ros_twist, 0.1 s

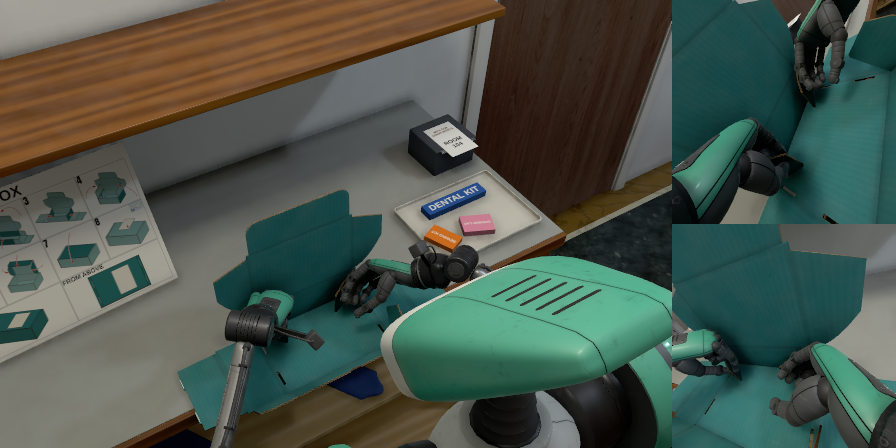R 516 -82 61, -5 79 -61, 100 2 -6, 28, tips 15 26 124, 21 68 125, 4 70 126, -12 69 122, -28 71 109. L 542 61 41, 15 -4 -99, -72 68 -14, 0, tips 11 -45 120, 16 -56 124, 7 -45 61, -10 -43 56, -22 -42 51. Base. Camera -205 362 1110, 62 -35 -70, -50 -87 -1

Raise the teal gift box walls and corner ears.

right_twist: {linear: {x: -0.035, y: -0.201, z: 0.004}, angular: {x: 0.00, y: 0.00, z: 0.00}}
right_gripper: {position: 0.029}
right_thumb: {thumb_x: 0.000, thumb_y: 0.000, thumb_z: 0.000}
right_index: {index_x: 0.000, index_y: 0.000, index_z: 0.000}
right_middle: {middle_x: 0.000, middle_y: 0.000, middle_z: 0.000}
right_ring: {ring_x: 0.000, ring_y: 0.000, ring_z: 0.000}
right_little: {little_x: 0.000, little_y: 0.000, little_z: 0.000}
left_twist: {linear: {x: 0.000, y: 0.000, z: 0.000}, angular: {x: 0.00, y: 0.00, z: 0.00}}
left_gripper: {position: 0.000}
left_thumb: {thumb_x: 0.000, thumb_y: 0.000, thumb_z: 0.000}
left_index: {index_x: 0.000, index_y: 0.000, index_z: 0.000}
left_middle: {middle_x: 0.000, middle_y: 0.000, middle_z: 0.000}
left_ring: {ring_x: 0.000, ring_y: 0.000, ring_z: 0.000}
left_little: {little_x: 0.000, little_y: 0.000, little_z: 0.000}
cmd_vel: {linear: {x: 0.000, y: 0.000}, angular: {z: 0.00}}
